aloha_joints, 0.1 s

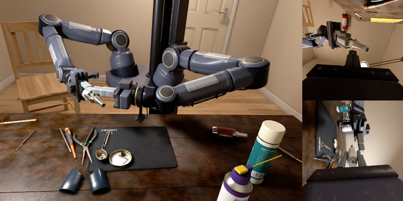R joints 20 68 44 104 84 29 -77, 480 139 128, 18 98 0, 0 0 100, 26. L joints 79 63 75 114 24 31 -116, 485 178 162, 50 -87 -1, 87 50 0, 1. Torso joints 403. Camera 842 681 454, -69 -55 -47, -64 76 6
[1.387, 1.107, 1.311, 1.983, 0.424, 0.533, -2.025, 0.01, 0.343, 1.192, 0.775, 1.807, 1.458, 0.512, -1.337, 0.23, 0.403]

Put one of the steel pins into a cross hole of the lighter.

[1.387, 1.109, 1.309, 1.983, 0.423, 0.532, -2.027, 0.04, 0.343, 1.192, 0.775, 1.807, 1.458, 0.512, -1.337, 0.00, 0.403]
